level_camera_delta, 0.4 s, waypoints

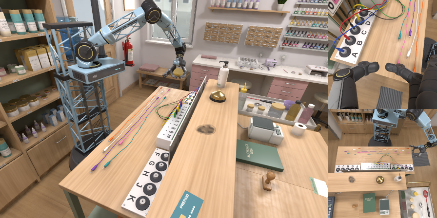R 148 559 1434, -5 81 -59, -99 4 14, 14, tips 0 -20 158, 30 124 158, 0 17 160, -30 124 157. Camera 682, 2 52 85, 100 -4 0

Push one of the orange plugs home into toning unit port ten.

R411526525557519495499t500500499i500502499m500500499r500501499
